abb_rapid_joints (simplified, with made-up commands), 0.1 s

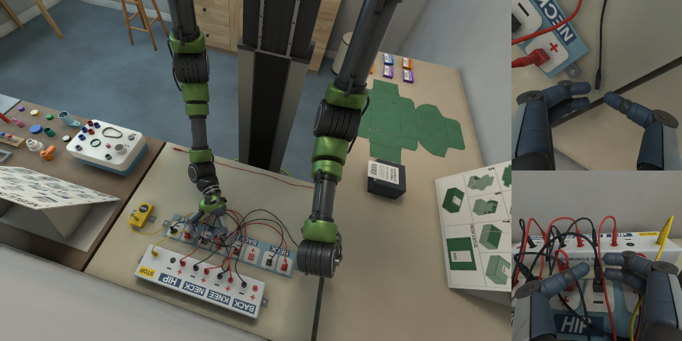R joints -22 -5 52 143 -41 -59, 508 -48 56, 98 8 -16, 8 -100 2, 17, tips 0 -18 130, 12 17 130, -12 16 130. L joints 5 10 69 -28 -108 -45, 459 301 45, 1 0 -100, -78 62 0, 17, tips 0 18 129, 12 -16 131, -12 -16 131. Torso joints 788. Base. Camera 664 124 810, -52 -10 -85, -28 96 6
T_ROB_R: MoveAbsJ [-21.6,-5.2,52.4,142.8,-40.8,-58.6], v10, fine, tool0;
T_ROB_R: g_MoveTo 17.1;
T_ROB_R: Set_thumb [0.0,-17.9,129.5];
T_ROB_R: Set_index [11.5,16.5,130.2];
T_ROB_R: Set_middle [-11.5,16.2,130.1];
T_ROB_L: MoveAbsJ [4.7,10.2,69.3,-27.8,-108.5,-45.0], v10, fine, tool0;
T_ROB_L: g_MoveTo 16.6;
T_ROB_L: Set_thumb [0.0,17.7,129.5];
T_ROB_L: Set_index [11.5,-15.9,131.0];
T_ROB_L: Set_middle [-11.5,-16.1,130.9];
Set_torso [788.1];
Set_base [0.0,0.0,0.0];

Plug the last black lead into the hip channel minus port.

T_ROB_R: MoveAbsJ [-21.2,-8.6,62.2,130.9,-31.9,-43.1], v500, fine, tool0;
T_ROB_R: g_MoveTo 17.4;
T_ROB_R: Set_thumb [0.0,-17.7,129.9];
T_ROB_R: Set_index [11.5,16.7,130.5];
T_ROB_R: Set_middle [-11.5,16.4,131.0];
T_ROB_L: MoveAbsJ [4.7,10.3,69.2,-27.8,-108.4,-45.0], v10, fine, tool0;
T_ROB_L: g_MoveTo 16.8;
T_ROB_L: Set_thumb [0.0,18.4,129.8];
T_ROB_L: Set_index [11.5,-16.6,131.3];
T_ROB_L: Set_middle [-11.5,-16.8,131.2];
Set_base [0.0,0.1,0.0];
